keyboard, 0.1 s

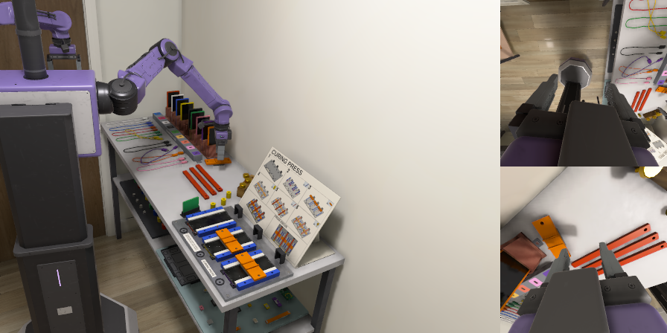R -63 841 1637, 0 100 0, 16 0 -99, 58. L -719 549 1672, 0 100 0, 95 0 32, 94. Base. Camera 923, 4 48 88, 100 -9 0

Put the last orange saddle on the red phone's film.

R> a2 f4 w16 q2
